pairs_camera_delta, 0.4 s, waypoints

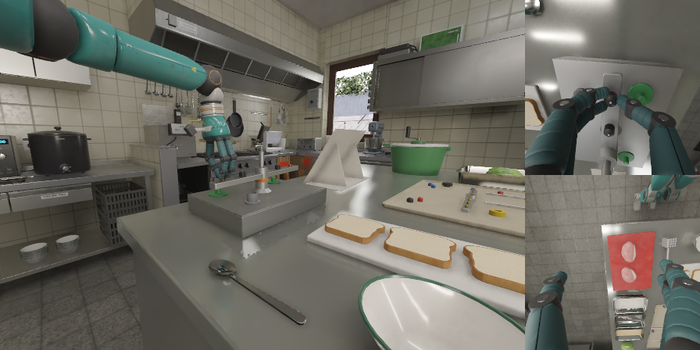R 519 -176 -253, 0 99 17, -71 -12 70, 126, tips 0 -75 146, 12 74 147, -12 74 147. L -112 -7 578, 11 98 18, -71 -5 70, 10, tips 0 14 145, 12 -12 147, -12 -14 146. Base. Head 45 10. Camera 227, 0 -98 -17

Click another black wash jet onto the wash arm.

R: position x=+1 y=+0 z=+1 rotation rx=-0.1 ry=+0.0 rz=+0.0 | L: position x=+1 y=+2 z=+1 rotation rx=-0.1 ry=+0.0 rz=-0.2 grip=-10 thumb thumb_x=+0 thumb_y=-7 thumb_z=-2 index index_x=+0 index_y=+4 index_z=-1 middle middle_x=+0 middle_y=+7 middle_z=-2 | base forward=+0 left=+0 turn_left=+0.0
